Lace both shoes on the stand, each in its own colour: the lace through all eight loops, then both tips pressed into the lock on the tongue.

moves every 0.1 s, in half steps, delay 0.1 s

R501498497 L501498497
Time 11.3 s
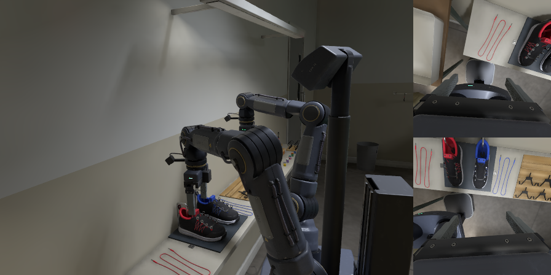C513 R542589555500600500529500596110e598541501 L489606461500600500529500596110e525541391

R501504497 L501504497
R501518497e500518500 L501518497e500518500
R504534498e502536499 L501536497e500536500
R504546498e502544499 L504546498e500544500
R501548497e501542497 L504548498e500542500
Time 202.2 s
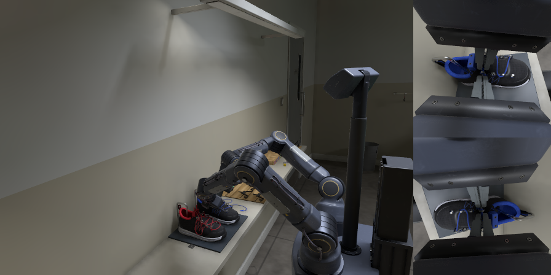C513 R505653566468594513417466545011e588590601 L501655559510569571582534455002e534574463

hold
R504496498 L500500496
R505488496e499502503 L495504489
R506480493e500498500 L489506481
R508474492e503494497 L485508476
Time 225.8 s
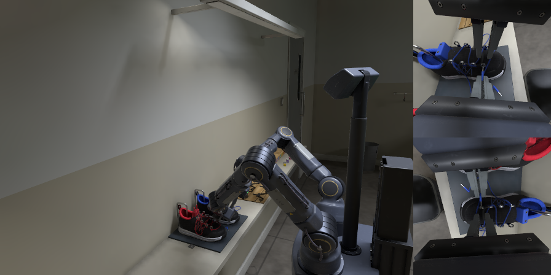C513 R521658558468594512417466545012e595585603 L513664549511569572582535455004e539570459

R497508497 L512492512
R499504498 L509494511
L505496507
hold
R502498499
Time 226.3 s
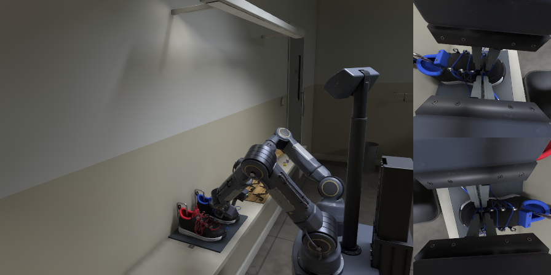C513 R519660558468594512417466545012e593586603 L515663552511569572582534455004e539570460

R502498499503500501488
hold
R502498499500500500500
hold
hold
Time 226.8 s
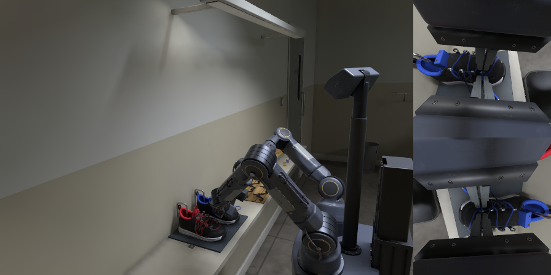C513 R519660558468594513417466545002e593586603 L515663552511569572582534455004e539570460

hold
L503498501500500500510
L503498501500500500508
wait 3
L502500499
R504498505 L503496497
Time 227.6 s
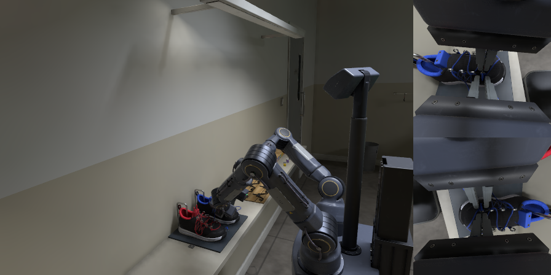C513 R519660558468594512417466545002e593586603 L515663552511569572582534455012e540570460

R509496511 L503490492
R516492517 L503482488
R518490523 L501476482
R517488519493498503500 L505474487493498503500
R511490510482492510500e542508541 L509474496481492511500
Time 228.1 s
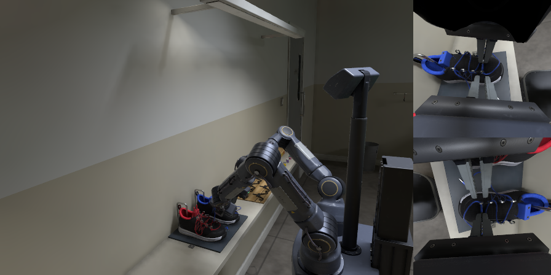C513 R522659562467594512417466545002e597585604 L515659549510569572582534455012e542568458

R507492506475488513500 L514474507473488514500
R502490506471488515500 L514474513471488515500
R500490504470488515500 L512476517472488516500
R499492507472488516500 L511480521472488516500
R497492508472490516500 L510484524471488515500
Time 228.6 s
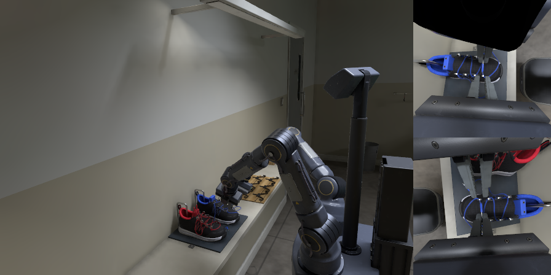C513 R523657563456589486417466545002e610588616 L518652552494584553582534455012e557558466

R495492509471488515500 L509486526470488515500
R495492509471488515500e530570548 L506490528470488517500
R491492510472488516500 L501494528472488516500
R492494512475490513500 L500498524475488513500
R495496509482492510500 L498500516482492510500
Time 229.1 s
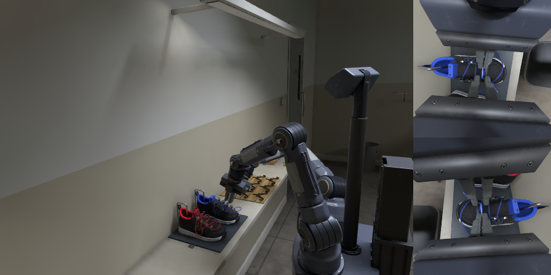C513 R521655567447574459417466544002e619604628 L519650559476593527582534455012e570556484

R497496503490496507500 L497502508490496507500
L496506500
L496510495
L496508495500500500500
hold
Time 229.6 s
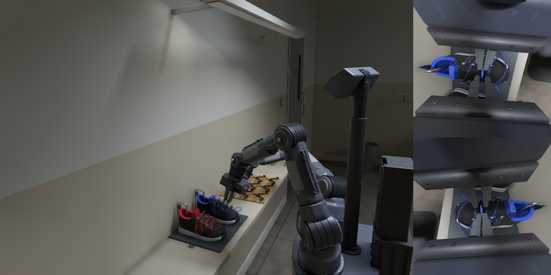C513 R520654568445569453417466545002e622612632 L518652561472594520582534455012e573558492

L501500497
L501500497500500500488
hold
hold
hold
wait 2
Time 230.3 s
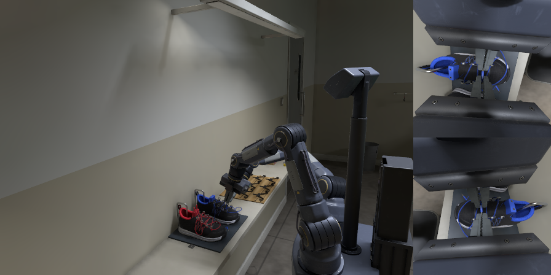C513 R520654568446569453417466545002e622612632 L518652561472594520582534455004e572558492

R501498497500500500510
hold
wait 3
L501498497
R502500499
R504502505
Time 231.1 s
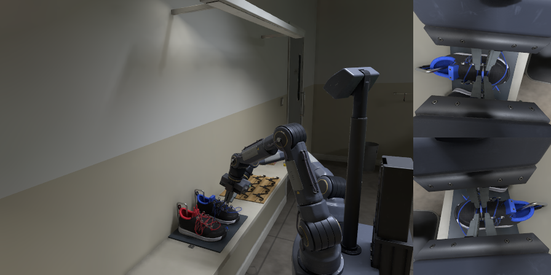C513 R520654568446569453417466545012e621612632 L518652561472594519582534455004e572558492

R507502512 L501500497
R510504518 L498504496
R510506522 L496508495
R509508520 L493512494
R509510520 L492514492
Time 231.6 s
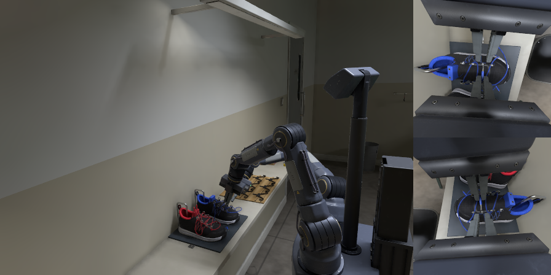C513 R522656572446569453417466545012e625613633 L517653561472594520582534455004e572558493

R506508513 L492512492
R502506506 L496506495
R501502502 L498502496
hold
hold
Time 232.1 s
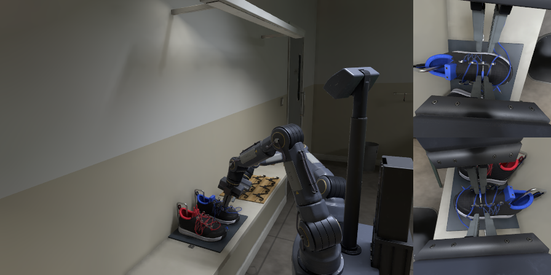C513 R523658575446569453417466545012e627615634 L516656560472594520582534455004e570559494

hold
hold
hold
R500498496 L500498496
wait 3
R498504494 L498502501
R495508493 L499506503498498501500
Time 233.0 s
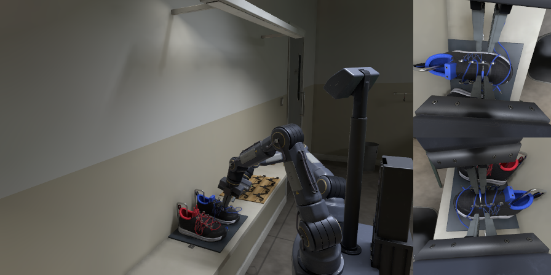C513 R523658575446569453417466545012e627615634 L515656559472594519582534455004e570559493

R492510491 L501508506
R491512489 L505506511
R491510489 L508506514
R493506490 L509506516
R496502491 L508504514
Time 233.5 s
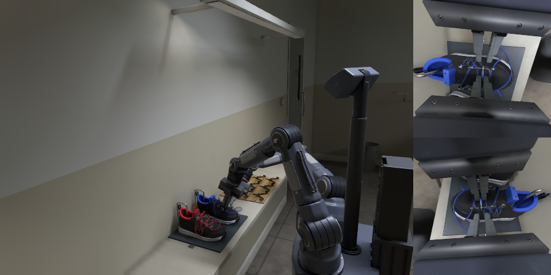C513 R520661573446569453417466545012e624616633 L516658563471594518583534455004e571560497

R497500493 L507502510
R498500494 L504502505
hold
hold
R501498497500500500488
hold
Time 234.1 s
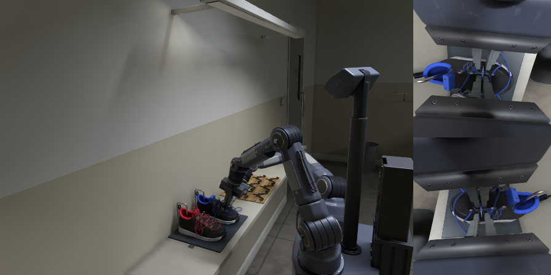C513 R520661572446569453417466545012e622616633 L517658565471594518583534455004e571561499

hold
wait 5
L501500497500500500510
L501500497500500500508
hold
hold
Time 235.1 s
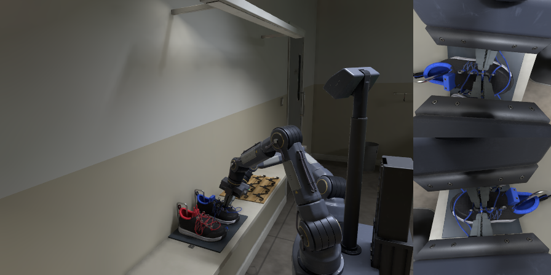C513 R520661572446569452417466545002e622616633 L517658565471594518583534455004e571561499

hold
hold
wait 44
R503500501 L501498497
R507504510 L504490498
R510508518e514520507 L508480499
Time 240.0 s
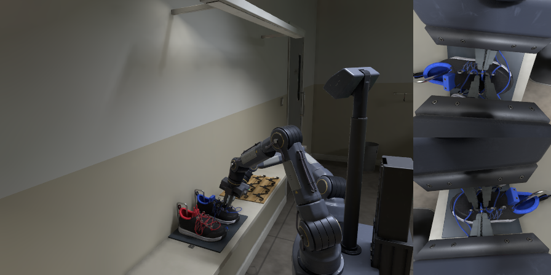C513 R520661572446569453417466545002e622616633 L517658565471594518583534455012e571561499

R512508523 L512472497
R510504522507502497500 L509474496504502498500
R507496512520504491500 L506480493509504496500
R506488504529506487500 L500486489513506494500
R505486502531506486500 L496488486514506492500
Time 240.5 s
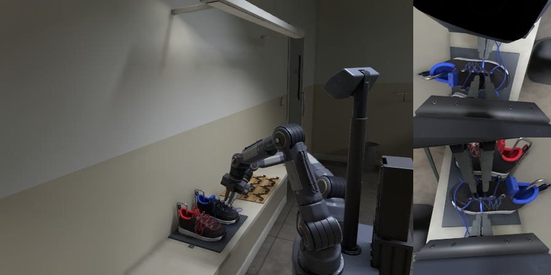C513 R522663578447574458417465544002e625614633 L519653565473594522583534455012e572559494

R507484506533506486500 L494488485516506491500
R508482508531506486500 L493490483514506492500
R508478508530506485500 L491490480515506494500
R508476508530506485500e469454463 L489490479515506494500
R507474506533506486500e469458463 L485490476515506494500
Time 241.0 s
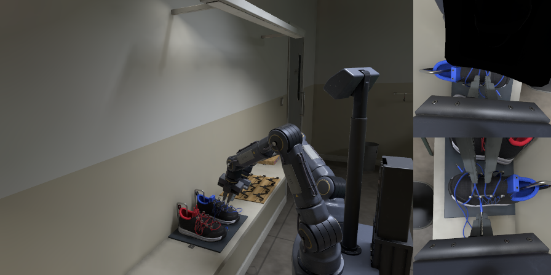C513 R524658580457589485415465538002e619595623 L517650561481592535582534455012e565558483

R507472506533506486500 L485492476514506492500
R510468509526506489500 L481494471516506491500
R514464518517504493500 L473496462521508489500
R513464514507502497500 L469496459525510487500e460516443
R508464499502504499500 L467498460528512484500e458520448
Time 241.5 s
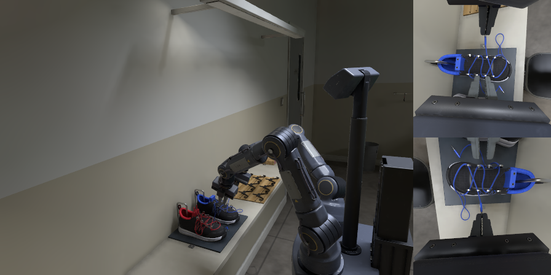C513 R526650583467594509412466534002e614584615 L512649553491586550583534455012e557559470

R494470470500506500500 L470504465529514485500
R473478438498508501500 L475508472529512485500
R458492418498508501500e427506466 L484510483523510488500
R453502416498506501500e419514463 L492506492515506494500
R452514420498506501500e420518456
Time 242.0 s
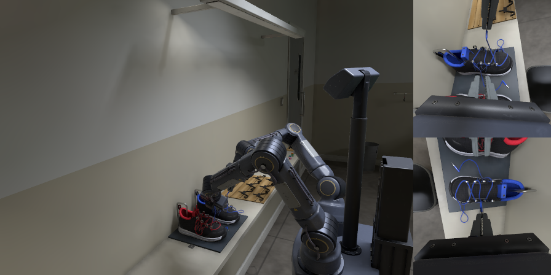C513 R521644572468594511414466539002e606582609 L504650545508571570583534455012e546565459

R448524420499508503500e419522450 L502500499502500499500
R457526440499508503500e435524461
R470524461
R487518484
hold
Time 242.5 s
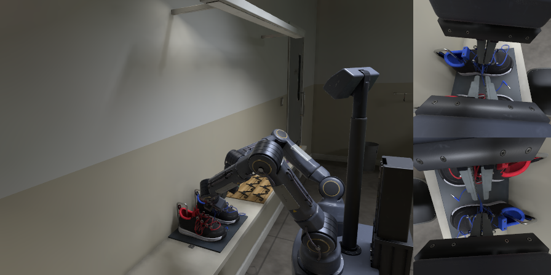C513 R509650555468594512417466544002e588588598 L503651545510569572583534455012e545566458

R502500499500502500500
R503498501
R503498501500500500500
hold
L503498501
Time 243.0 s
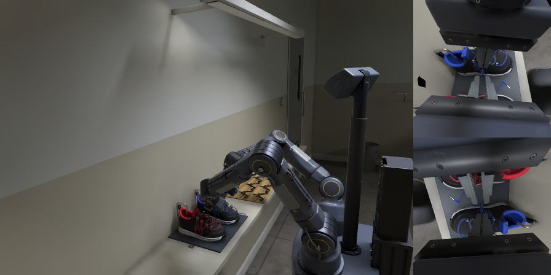C513 R508651554468594513417466545002e587588598 L504651545510569571583534455012e545566458

R503498503 L503500503
hold
hold
hold
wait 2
L506504508
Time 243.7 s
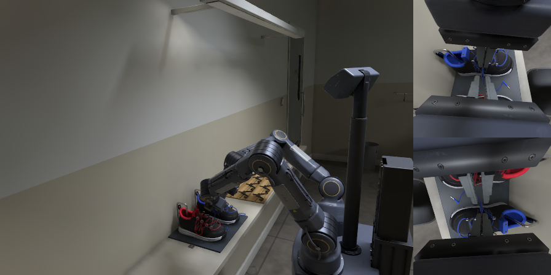C513 R509651555468594512417466545002e587588598 L504651546510569571583534455012e545566458

L507510517498500501500
L506512515
L501508508
hold
hold
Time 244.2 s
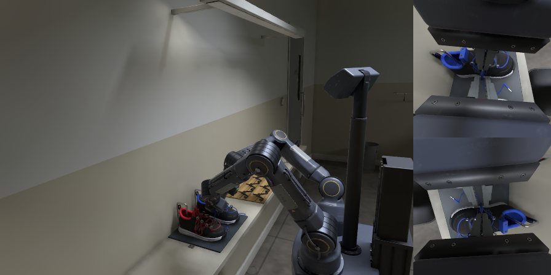C513 R509651555468594512417466545002e587588598 L504653548510570571583534455012e543567460

L502498499500500500488
hold
hold
hold
R502498499500500500510
hold
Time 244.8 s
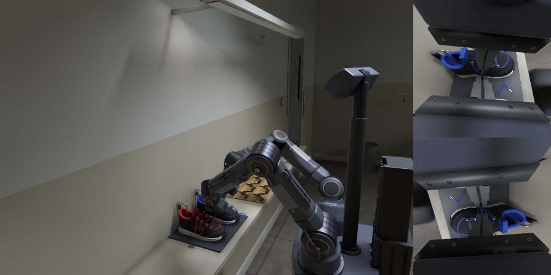C513 R509651555468594512417466545002e587588598 L504653548510570571583534455004e543567460

hold
hold
hold
hold
R503498503
R508496508 L503500501
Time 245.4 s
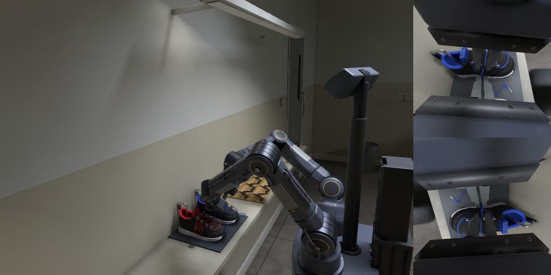C513 R509651555468594512417466545012e587588598 L504653548510570571583534455003e543567460

R513492514 L501502502
R513492520 L500508504
R513494525 L497516508
R511498526 L494520511
R508500523 L492522512
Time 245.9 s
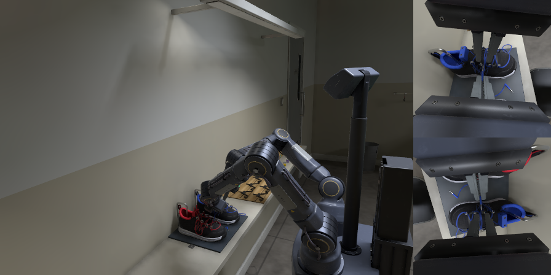C513 R511650559468594512417466545012e591587601 L504655549510570571583534455003e541568461

R506502515 L495516509
R503502507 L498510505503500501500
hold
L502500499500500500500
hold
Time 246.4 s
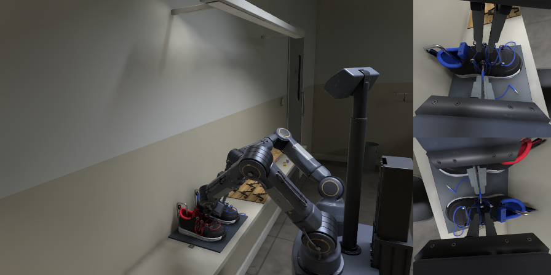C513 R512650563468594512417466545012e593586603 L502659552510569572582535455003e538571463

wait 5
R502500499
hold
hold
hold
R501504502 L502500504502500499500
R499508503 L503502507
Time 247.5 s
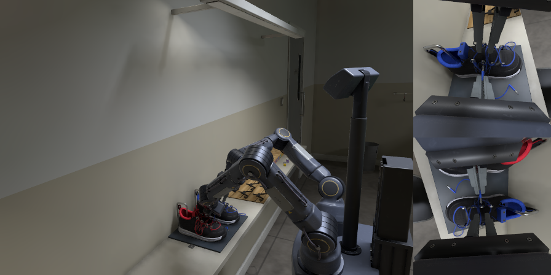C513 R512651563468594512417466545012e593586602 L502659552510569571582534455003e538571463

R497514503 L507500510
R496516502 L510494513
R496514502 L513492514
R497510499 L513492514
R497506497 L512492512
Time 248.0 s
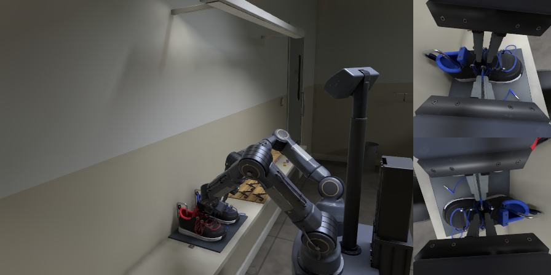C513 R510655563468594512417466545012e591588603 L504659555510569572583534455003e538571464

R498504496 L511494510
L507496506
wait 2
R502498499500500500488
Re497508503
hold
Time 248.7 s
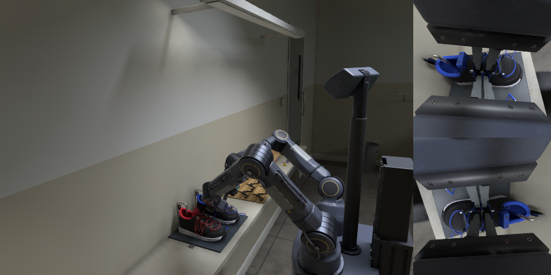C513 R510656563468594512417466545012e590589602 L505658557510569572583534455003e538570465

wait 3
L503498501
hold
hold
R502500499 L502498499500502500510
L502498499500502500508
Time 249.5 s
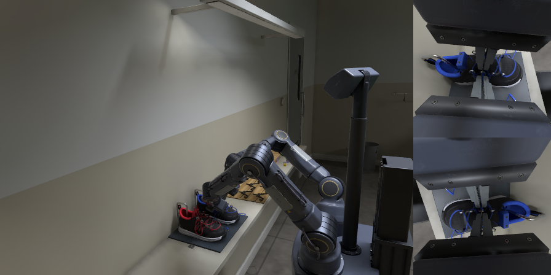C513 R510656563468594512417466545002e590589603 L505658557510569572583534455003e538570465

hold
hold
hold
hold
hold
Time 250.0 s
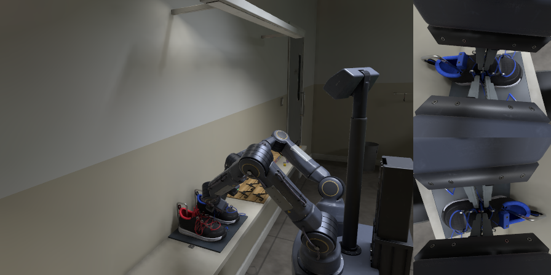C513 R510656563468594512417466545002e590589603 L505658557511569572582534455011e538571465

hold
R506496504 L503496497
R511494510 L503490492
R514490518 L502482488
R518488523 L502476484
R517488519493498505500 L505474487493496503500
R511490510482492510500 L511472495482492510500
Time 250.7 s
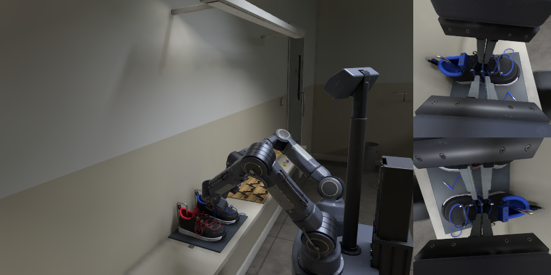C513 R512654566468594512417466545002e594588605 L505655555511569572582534455011e540569463

R505490507473488514500 L514472507473490514500
R502490506471488515500e541528550 L514474513471488515500
R501490506471488515500e539534551 L512476519472488516500
R501492506471488515500e538538547 L511478519472488516500
R497490508472488516500e535544546 L510478522470488515500
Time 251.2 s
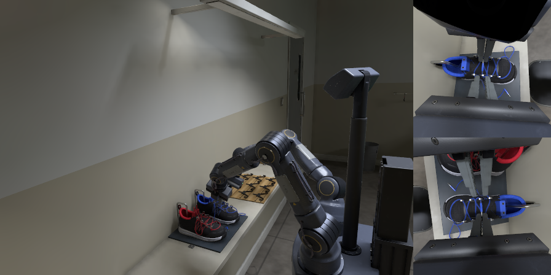C513 R514652569457590489417466544002e605592616 L508648556496583556582534455011e554561470

R495490509472490516500 L508482525471488515500
R493490509471490515500 L505484526472488516500
R494492511471488515500 L502488525470488517500
R493492509476488515500 L500490520475488513500
R495492509482492510500 L499492513482492510500
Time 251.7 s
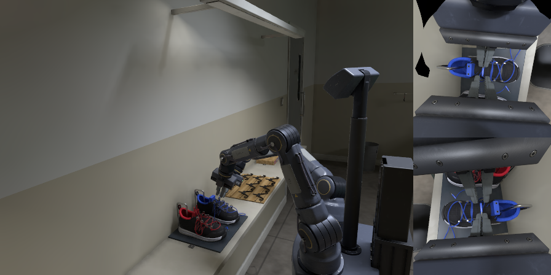C513 R512650572448576461417466545002e613606627 L509644563478593530582534454011e565558487

R495494504490496507500 L498494505490496507500
hold
R501498497498500501500
L501498497500500500500
R501500497
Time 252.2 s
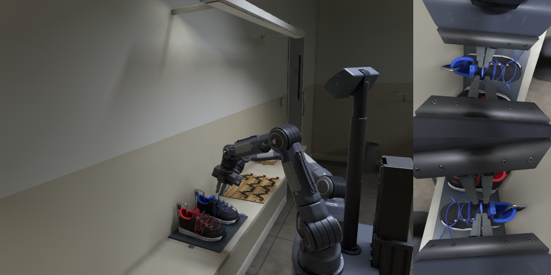C513 R511649573445569453418465545002e615613630 L509643565472594520582534455011e568560493

hold
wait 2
R500498496 L500500496
hold
L500498496
hold
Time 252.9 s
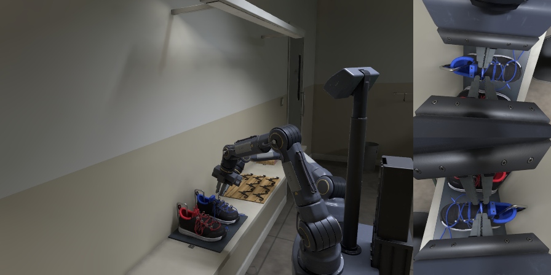C513 R511649573445569452417466545002e615613630 L509643565472594520582534455011e568560493

hold
L500510500e503506512
L497520503
L497518503
L496510500
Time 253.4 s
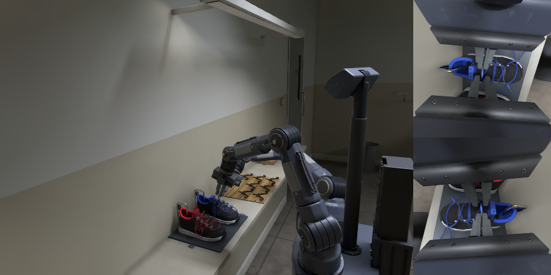C513 R511649573445569452417466545002e615614630 L508645566472594520582534455011e569561495

hold
hold
L501498497500500500489
hold
hold
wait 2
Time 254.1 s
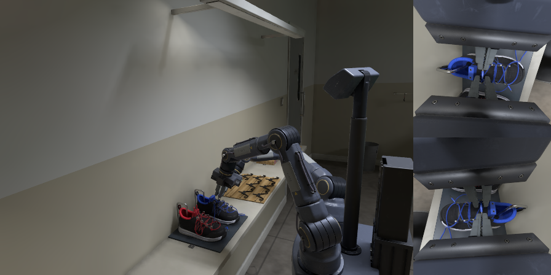C513 R511649573445569452417466545002e615613630 L508646566472594520582534455004e568561496

hold
R501500497500500500510
hold
hold
R501498497
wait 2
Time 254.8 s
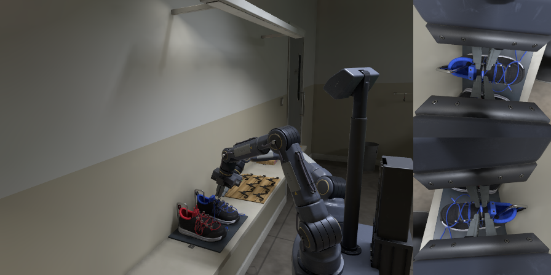C513 R511649573445569452417466545012e615614630 L508646566472594520582534455004e568561496

R502498499
R504500505
R507502512 L501500497
R510504518 L498504496
R509506520 L496508495
R509510520 L493512494
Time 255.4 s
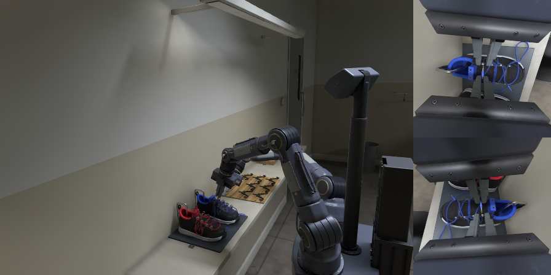C513 R512649576445569452417466545012e617614631 L508647566472594520582534455004e568561496

R508510518 L492514492
R506508513 L493512494
R503504507 L496508495
R501502502 L498504496
hold
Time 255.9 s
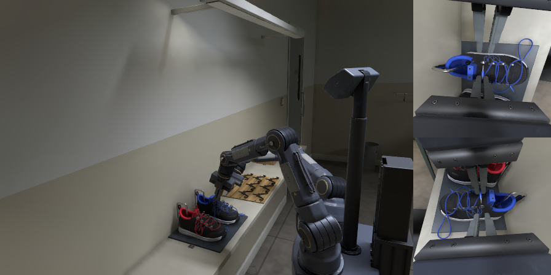C513 R514652580445569452417466545012e620617633 L506650565472594520582534455004e566562497

hold
hold
R498502494 L500500500
R494506492 L501504502500498500500
R492510491 L503506507
R492510491 L505504511
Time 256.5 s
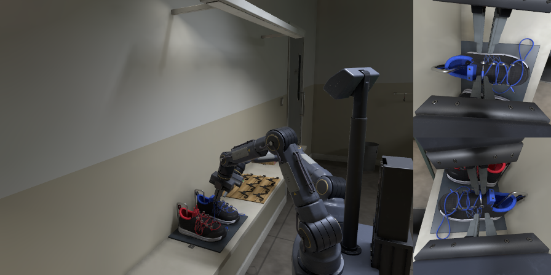C513 R513653580446569452417466545012e619617632 L506651565472594520583534455004e566562498

R493508488e484512498 L508504514
R493506488 L509504516
R495502489 L506504515
R497500493502500499500 L505502511
L504502505
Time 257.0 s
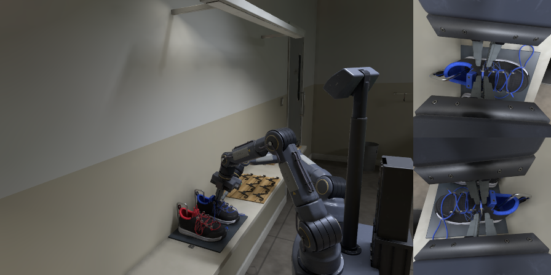C513 R510655578445569452417466545012e616619632 L507653569472594519583534455004e566564501

hold
hold
R501498497500500500488
hold
hold
hold
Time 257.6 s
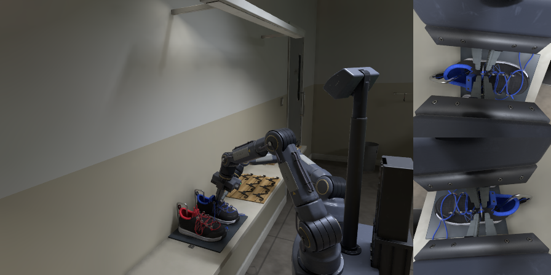C513 R510655577446569453417466545010e615618632 L508653570472594520583534455004e567564502

hold
hold
L501498497500500500510
L501498497500500500508
hold
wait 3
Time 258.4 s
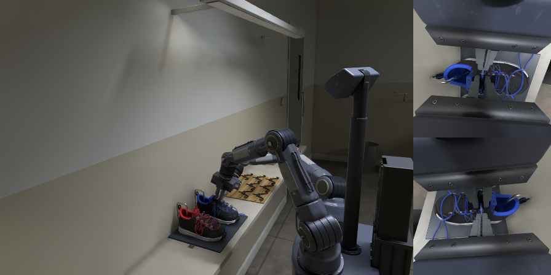C513 R510655577446569453417466545002e615618632 L507653570472594519583534455012e567564502

R503500501 L503494497
R506504508 L506488498
R510506518 L509480496
R512508523 L512472497
R511504519506504498500 L512470497503502497500
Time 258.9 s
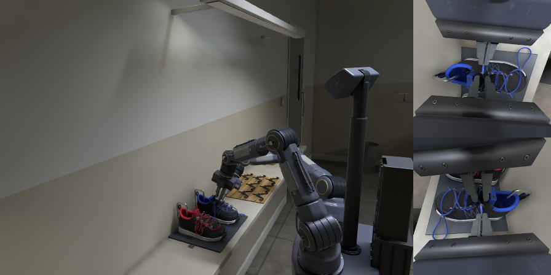C513 R512657580446569453417466545002e617619632 L509650570472594519583534455012e567563501

R509496511518510490500 L509472496509502490500
R509490505526512484500 L508474492513502486500
R511490506528514484500 L508472492515504485500
R514488512528514484500 L508472492513504484500
R517486514528514484500 L506474493513504484500
